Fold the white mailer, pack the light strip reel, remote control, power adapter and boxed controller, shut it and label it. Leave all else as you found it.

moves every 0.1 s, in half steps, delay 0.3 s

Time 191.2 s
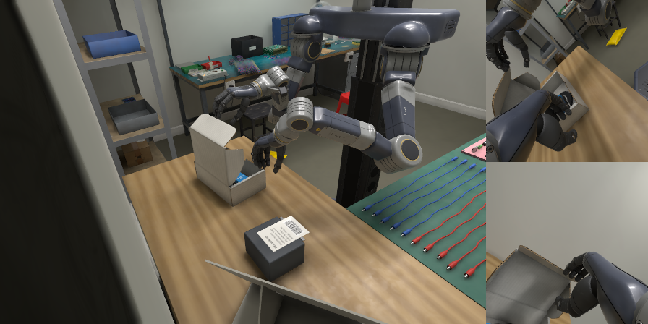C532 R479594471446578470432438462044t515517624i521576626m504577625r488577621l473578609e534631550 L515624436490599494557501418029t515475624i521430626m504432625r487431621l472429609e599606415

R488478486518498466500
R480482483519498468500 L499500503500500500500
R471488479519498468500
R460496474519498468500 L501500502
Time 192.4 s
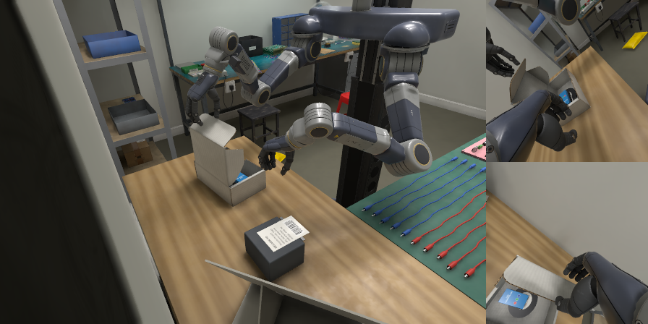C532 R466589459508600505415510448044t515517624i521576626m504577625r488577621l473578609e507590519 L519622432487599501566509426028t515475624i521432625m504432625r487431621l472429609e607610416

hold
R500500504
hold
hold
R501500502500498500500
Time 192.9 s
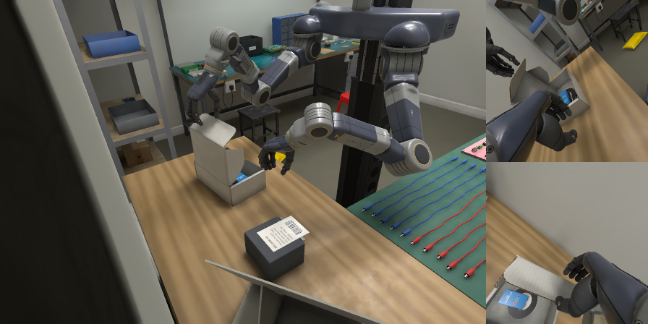C532 R466589459507600505415509448044t515517624i521576626m504577625r488577621l473578609e507591519 L519622432487599501566509426028t515475624i521432625m504432625r487431621l472429609e607610416

R502498486500486500500
R500496469500472500500
R500502464500470500500
R499514471500476500500
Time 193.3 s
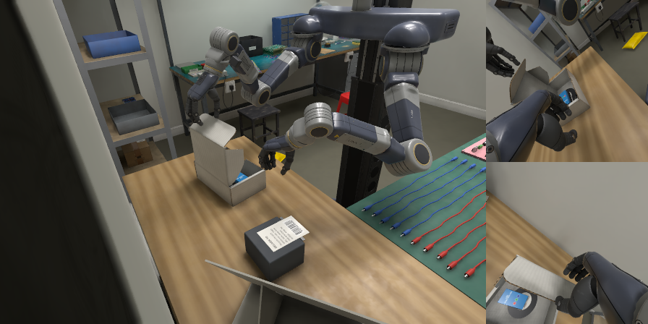C532 R466589458507600505416509446044t515517624i521576626m504577625r488577621l473578609e507591519 L519622432487599501566509426028t515475624i521432625m504432625r487431621l472429609e607610416

R500530487499488498500
R503544501501496497500
R510550511503500496500
R518552518t500500501
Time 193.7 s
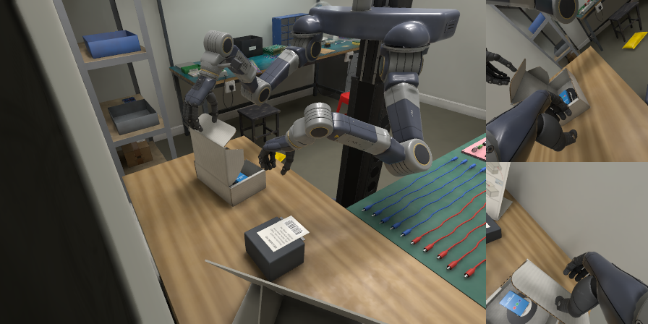C532 R465591451507600507428510431044t515517624i521576626m504577625r488577621l473578609e507588518 L519622432487599501566509426028t515475624i521432625m504432625r487431621l472429609e607610416

R529548526498500501500
R537540533493500508500
R539540536488500513500t500502500
R539542536485500514500t500502500
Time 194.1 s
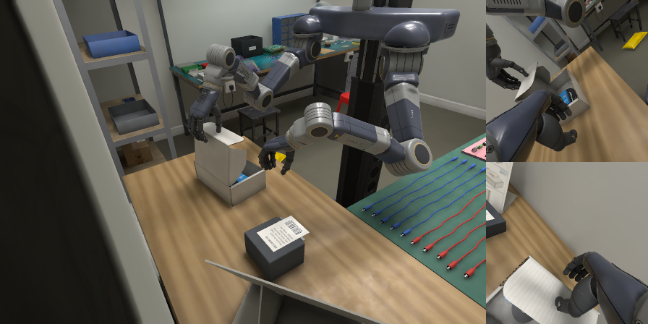C532 R468601453508599508429512431046t515516624i521576626m504577625r488577621l473578609e509595520 L519622432487599501566509426028t515475624i521432625m504432625r487431621l472429609e607610416

R538544535482500518500
R534542532482500518500t500503500
R522528520488502513500
Rt500504500
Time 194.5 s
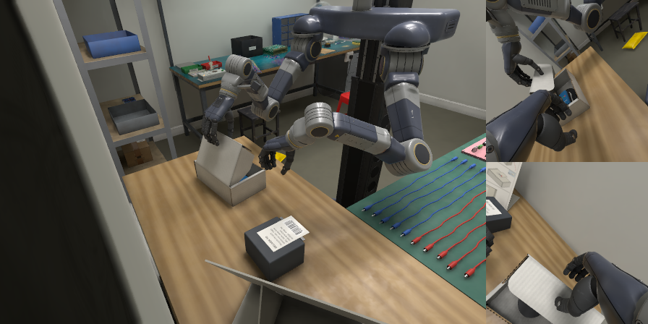C532 R477609460498600498429498430046t515516625i521576626m504577625r488577621l473578609e516611529 L519622432487599501566509426028t515475624i521432625m504432625r487431621l472429609e607610416

R501504502500500500500t500504500
Rt500504500
hold
hold
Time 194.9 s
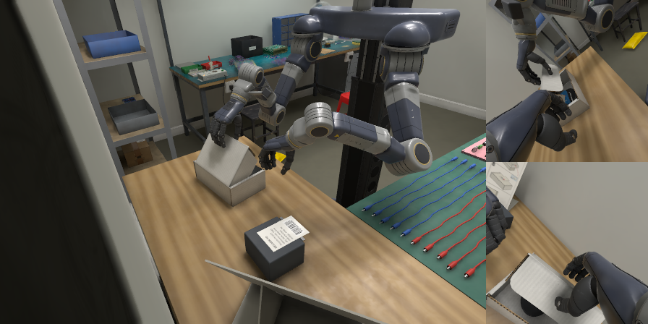C532 R480613463491599492429488431045t515517625i521576626m504577625r488577621l473578609e523621536 L519622432487599501566509426028t515475624i521432625m504432625r487431621l472429609e607610416

hold
hold
hold
R512518510491500509500
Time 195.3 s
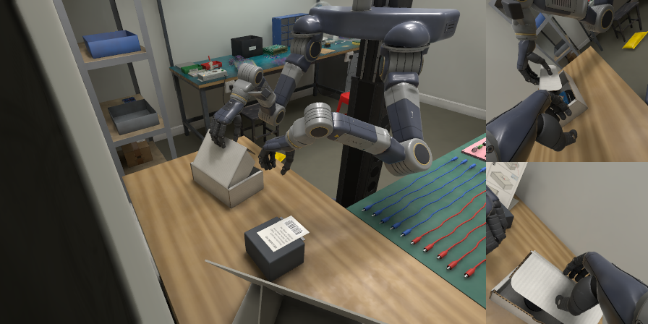C532 R480614463492599492429488431043t515519625i521576626m504577625r488577621l473578609e523621536 L519622432487599501566509426028t515475624i521432625m504432625r487431621l472429609e607610416

R523536519482500518500t500500499
R526544525478500523500
R523542522479500520500i500500499
R515526512488500513500
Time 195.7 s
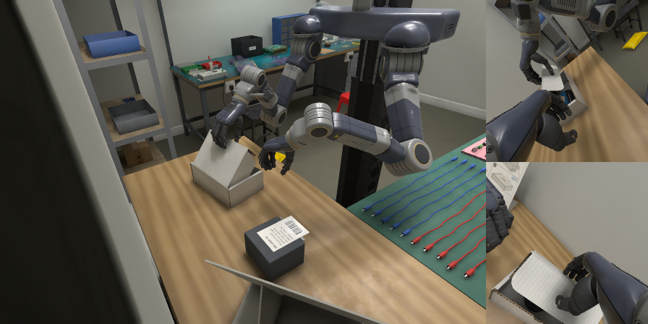C532 R482616464487598488430482431043t514519625i521576626m504577625r488577621l473578609e525623538 L519623432487599501566509426028t515475624i521432625m504432625r487431621l472429609e607610416

R505510504496500505500t501501500
hold
Rt501504500i500499500m500499500r500495500l500495500
Rt501508500i500497500m500498500 L501500502t500504500i500496500m500495500r500496500l500496500
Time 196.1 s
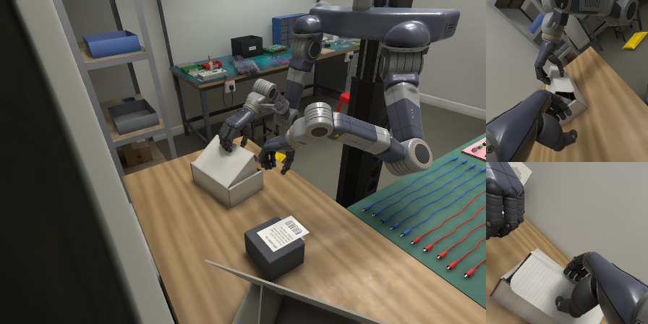C532 R485622467476594476433466434045t514517624i521577625m504577625r488577621l473578609e540633551 L519622432487599501566509426028t515475624i521432625m504432625r487431621l472429609e607610416

L496506500506500504500t500513500i500487500m500487500r500487500l501490500
Rm500497499 L488514499515502508500t500520500i500480500m500481500r500485501l500481499
Rt500507499i500496500r500498500l500499500 L484518499516504510500t500525500i500476500m500476500r500478500l500478496
L484516499516502510500t500519500i500482500m500482500r500481500l500484496
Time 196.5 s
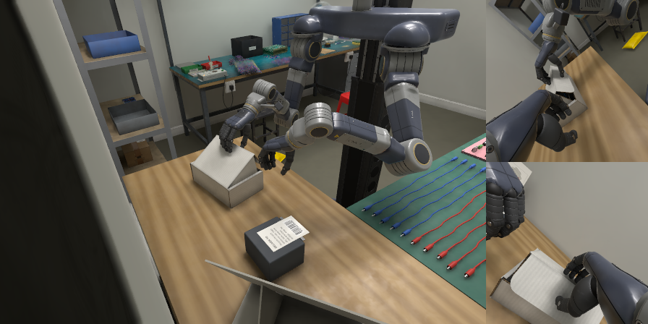C532 R485623467476594476433466434044t515518624i521576625m504577625r488573622l473574609e541633551 L519623432487599501566510426033t515477624i521429625m504429625r487429621l472427609e607610416

Rt500506499i500497500r500499500 L487516500516502510500l500492497
Rt500504500i500498500 L487516500516502510500l500497499
Rt500503500i500499500m501499500 L486518498516502510500
Rt500502500 L486518498514502511500
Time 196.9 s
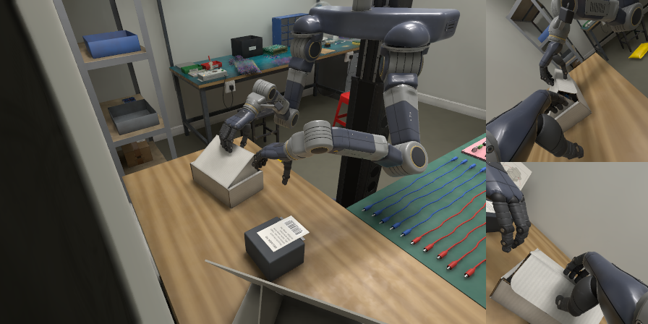C532 R485623467476594476433466434042t515519624i521576625m504576625r487572622l473573609e541633551 L515626432480597515564524427086t515504625i521402626m504403626r487403622l472402606e607613419

L486518498514502511500
Rt500502500 L484516499516502510500
L484516499516502510500
Rt500502500i500499500 L487518500516502510500
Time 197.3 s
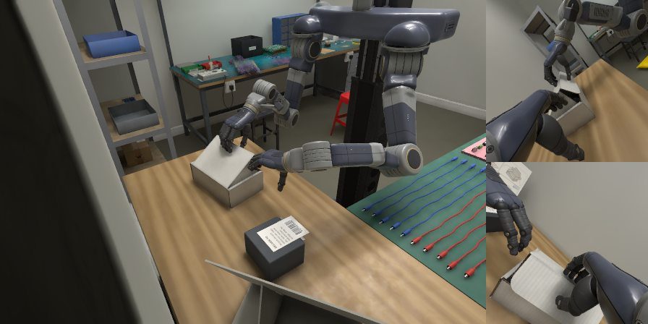C532 R485623467476594476433466434043t515518624i521576625m504576625r487572622l473573609e541633551 L511630432473593527560538429089t515506625i521401626m504401626r487401622l472401605e606616422

L487520502514502511500
Ri500500499 L487520502513500509500
Rt501502500 L488518504507500505500
L492514506
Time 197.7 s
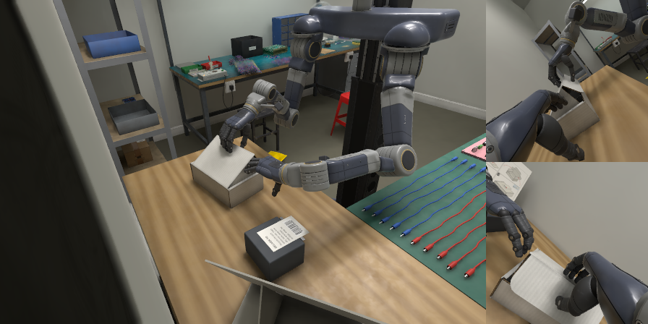C532 R485623467476594476433466434043t514517625i521576626m504575625r487572622l473573609e541633551 L508634432467586539555551434089t515506625i521401626m504401626r487401622l472401605e604618425

Ri500500501 L495514507500502500500
L496516506
L498514505500500500500
L501514502
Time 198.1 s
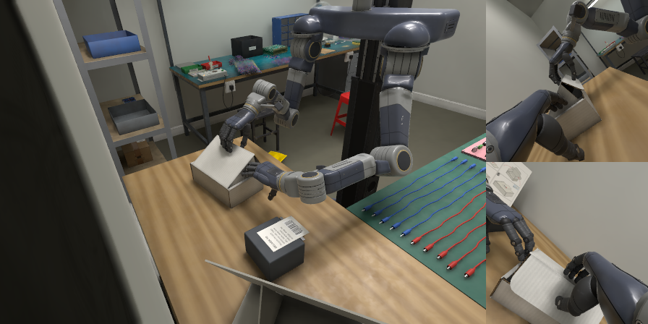C532 R485623467476594476433466434044t515517625i521576625m504575625r487572622l473573609e541633551 L505638433464583543553556436089t515506625i521401626m504401626r487401622l472401605e602619427

L501514502
L501512502
L502510504
hold
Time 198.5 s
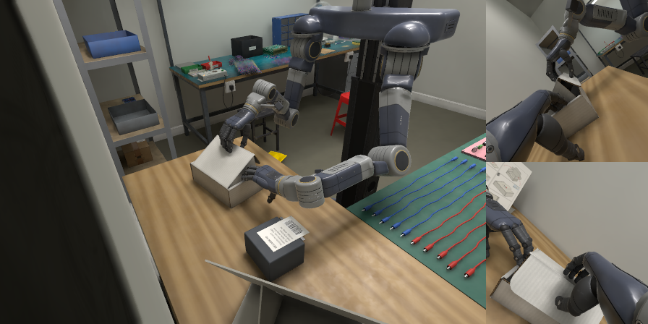C532 R485623467476594476433466434044t515517625i521576626m504575625r487572622l473573609e541633551 L505641433464583543553556436090t515506625i521401625m504401625r487401622l472401605e601619427

Li500503501
Lm501503501
R497502499 Li500504501
R490506494500496500500 Lm501504501
R483508489500492500500 Li499505501m500505500
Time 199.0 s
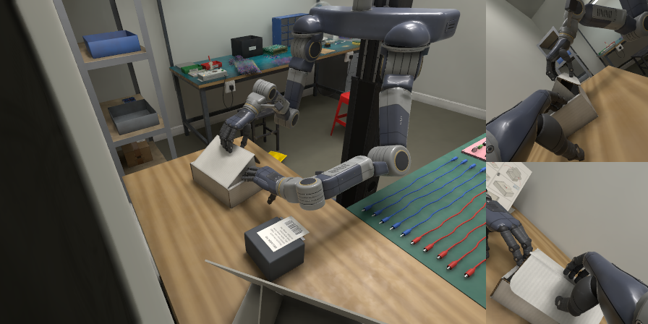C532 R485623467476594476433466434044t515517625i521576626m504575625r487572622l473573609e541633551 L505642433464582544552557437092t515506625i521399625m504399625r487401622l472401605e601619428

R485506492
R492504497498498501500
R496502500t499502500m500501501r500505500l500506500 L501508502i500505501
Lm501505501
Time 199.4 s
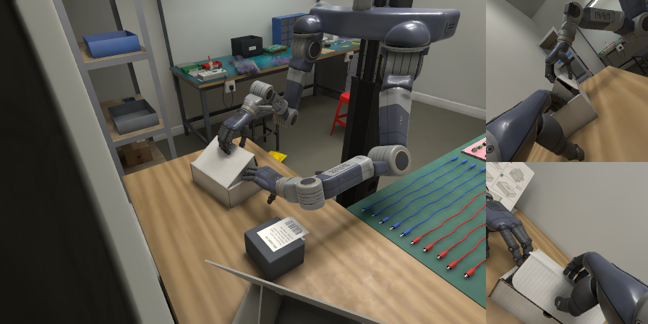C532 R483624465477594476435466432045t515516625i521576626m504575625r487571622l473573609e540633551 L505642433463582544552557437091t515506625i521400625m504400625r487401622l472401605e601619428

R498504501499500503500t500502499 Li501506501
R500514504495500507500
R504522507489498510500t500503499
R501518506t499504500 Li500506501
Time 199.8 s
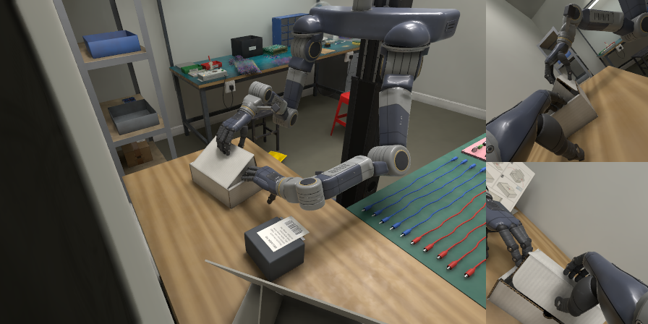C532 R483624465477594475436466431046t515516625i521576626m504576626r487576622l473578609e539633551 L505642433463582544552557437091t515506625i521400625m504400625r487401622l472401605e601619428

R499508503t499505500 Li500507501m500506501
Rm499500499
Rt499506500
hold
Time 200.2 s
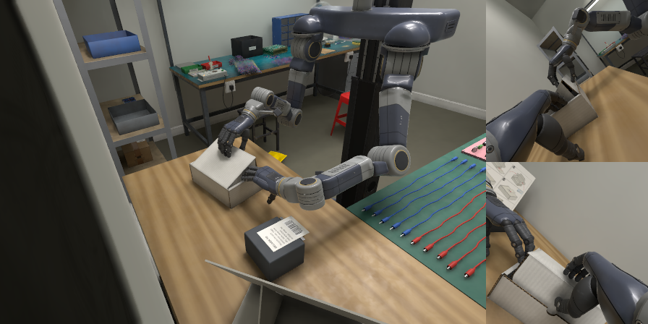C532 R483627466473592470438460432046t516515624i521576626m504576626r487576622l473579609e545635554 L505642433463582544552557437090t515506625i521400625m504400625r487401622l472401605e601619428

R501502506i500500499 L504498500498498496500t500493500i500504501m500502501r500507500l500506503
R512502519502500499500t498506499 L511478495498496496500t500489500i500502501m500501500r500511500l500510504e514498493
R518504527506500495500 L517462494500490500500t500490500r500511500l500510503e529506499
R520514526509500491500t499502500m501498500 L526460502502478504500t500490500m500499500r500511500l500510501e547526521
